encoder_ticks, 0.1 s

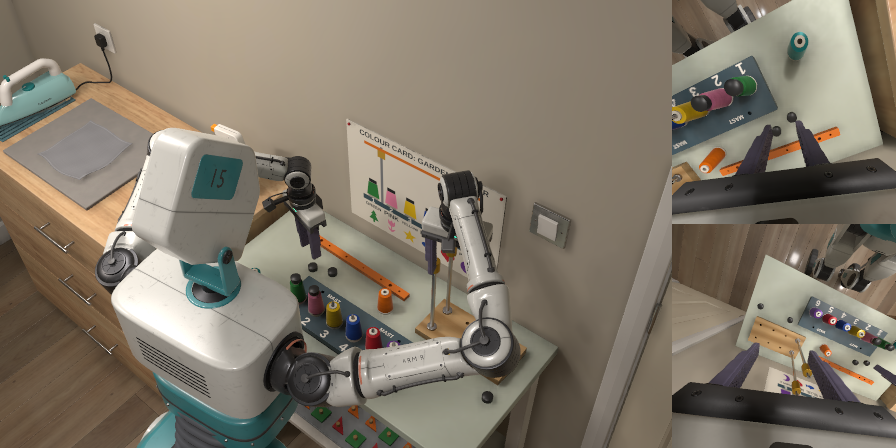R joints 125 58 -99 99 109 -103 34, 442 -310 328, 8 1 -100, -14 99 0, 90. L joints 106 26 -117 88 105 -69 33, 513 129 105, 3 -2 -100, 39 92 -1, 44. Torso joints 362. Base. Camera -547 -761 1554, 57 43 -70, 56 -83 -6
3471,2708,920,3176,3290,872,2440,90,3249,2342,717,3047,3239,1260,2424,44,362,0,0,2048

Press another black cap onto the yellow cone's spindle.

3472,2708,921,3176,3291,871,2440,90,3216,2331,720,2979,3242,1247,2327,44,362,0,0,2048
